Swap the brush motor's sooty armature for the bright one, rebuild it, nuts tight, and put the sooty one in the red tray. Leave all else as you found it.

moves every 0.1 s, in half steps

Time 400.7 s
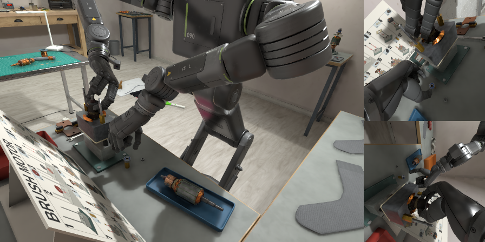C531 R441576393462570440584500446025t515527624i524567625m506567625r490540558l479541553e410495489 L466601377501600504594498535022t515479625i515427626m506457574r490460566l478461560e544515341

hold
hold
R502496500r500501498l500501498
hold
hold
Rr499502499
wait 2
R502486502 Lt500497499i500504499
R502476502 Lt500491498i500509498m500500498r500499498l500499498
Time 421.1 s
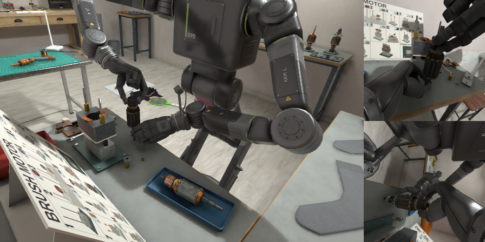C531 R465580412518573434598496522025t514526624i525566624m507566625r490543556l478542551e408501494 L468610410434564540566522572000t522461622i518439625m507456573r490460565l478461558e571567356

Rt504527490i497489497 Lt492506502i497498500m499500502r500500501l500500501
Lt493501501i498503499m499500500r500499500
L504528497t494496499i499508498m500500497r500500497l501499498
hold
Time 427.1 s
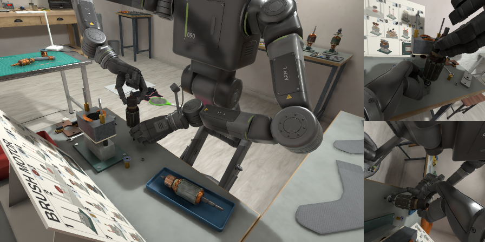C531 R465580412517573433598497521025t516526624i524566625m506566625r490543556l478542551e408500494 L467610410438564546567513573007t515469624i517439624m506456569r490459561l479460556e570565354

Li499493501
Li499493501
Li499493501
L500502498502500498500i499493501
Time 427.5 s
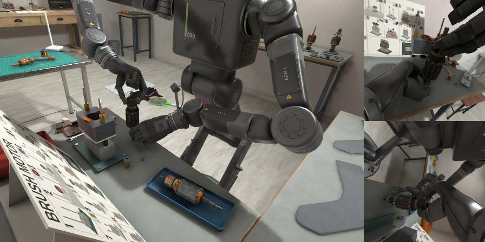C531 R465580412517573433598497521025t515526624i524566625m506566625r490543556l478542551e408500494 L467610410438564546567513573011t514472624i517435624m506456569r490459561l479460556e570565354

L498500498503500495500
L497498496503500491500e484486488
L495496497505498491500
L495494497504498489500
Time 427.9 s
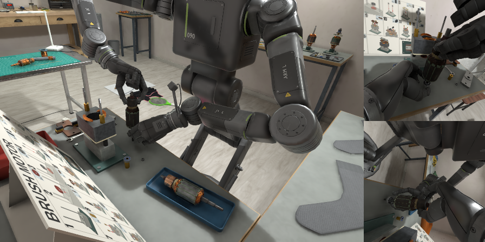C531 R465580412517573433598497522025t515527624i524566625m506566625r490543556l478542551e408500494 L467610409441566547567507574014t514472624i516430625m506456569r490459561l479460556e568564353

L496492499505500491500t501502500i500501500m500500502r500500502l500501501
L498492498503500493500t501503500i500503500m500500503l500500502
Lm500500504r500501503l500500502
Li499501500m500500502r500500502l500500502
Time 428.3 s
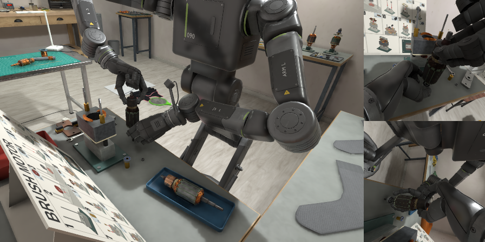C531 R465580412517573433598497522025t515527624i524566625m506566625r490543556l478542551e408500494 L466609409444567548567503574016t515474624i515432625m506456573r491460565l478460558e566562352

L502498500m500500502r500500502
hold
Ll501500501
hold
Lm500500501
L502500498
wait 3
L497500505
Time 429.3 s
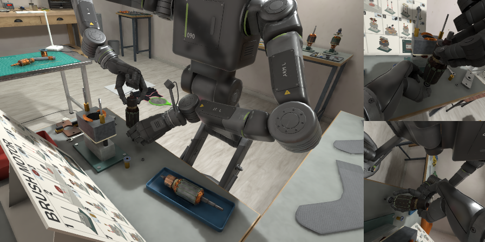C531 R465580412517573433598497521025t515527624i524566625m506566625r490543556l478542551e408500494 L466609408444567548567503574016t515474624i515432625m507457574r491459565l479460559e566562352

L493504509
hold
hold
hold
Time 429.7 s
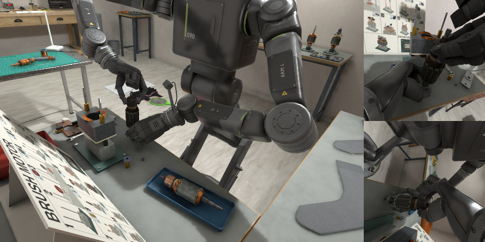C531 R464580412517573433598497521025t515527624i524566625m506566625r490543556l478542551e408500494 L465610410444567548567503574016t515474624i515432625m507457574r491459565l479460559e565563352

Lt500499501i500501501
Lt500497501i500503501
Lt500496500i500504500
Lt500494500i501507500
Lt500495499i501507499
